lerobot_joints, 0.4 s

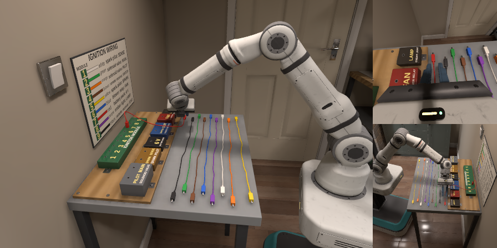R joints -4 34 91 -56 59 -70, 682 -110 901, 19 -69 -69, -96 -28 1, 17. Torso joints 364. Base. Camera 279 785 1350, 36 -81 -46, -92 -39 -4
{"j1.pos": -4.4, "j2.pos": 34.5, "j3.pos": 91.2, "j4.pos": -55.6, "j5.pos": 58.7, "j6.pos": -69.6, "grip.pos": 15, "t1.pos": 363.7, "forward.pos": 0.0, "left.pos": 0.0, "turn_left.pos": 0.0}

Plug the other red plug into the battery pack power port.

{"j1.pos": -4.1, "j2.pos": 34.8, "j3.pos": 91.2, "j4.pos": -55.8, "j5.pos": 58.4, "j6.pos": -69.2, "grip.pos": 15, "t1.pos": 363.7, "forward.pos": 0.1, "left.pos": 0.0, "turn_left.pos": 0.0}
